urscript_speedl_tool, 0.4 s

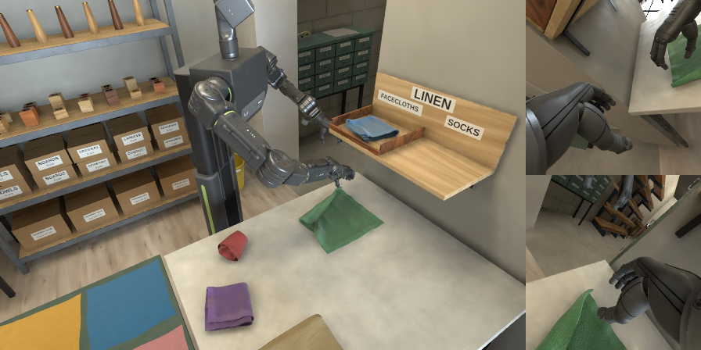R 272 830 1070, 14 98 16, 62 -21 76, 42, tips 12 12 104, 18 67 105, 3 67 105, -10 67 102, -23 69 92. L 258 751 1269, 12 99 -6, -90 13 42, 60, tips 13 -3 104, 18 -76 105, 3 -75 105, -11 -76 102, -23 -77 91. Base. Camera 907, -4 58 81, 100 8 0

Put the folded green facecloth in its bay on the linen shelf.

speedl(in_tool([-0.041, -0.100, -0.067, 0.01, -0.02, 0.06]), a=5) # right
rq_move(121) # right
set_thumb([0.000, 0.000, 0.000]) # right
set_index([0.000, 0.000, 0.000]) # right
set_middle([0.000, 0.000, 0.000]) # right
set_ring([0.000, 0.000, 0.000]) # right
set_little([0.000, 0.000, 0.000]) # right
speedl(in_tool([0.000, 0.000, 0.000, 0.00, 0.00, 0.00]), a=5) # left
rq_move(66) # left
set_thumb([0.000, 0.000, 0.000]) # left
set_index([0.000, 0.000, 0.000]) # left
set_middle([0.000, 0.000, 0.000]) # left
set_ring([0.000, 0.000, 0.000]) # left
set_little([0.000, 0.000, 0.000]) # left
set_base([0.000, 0.000, 0.000])
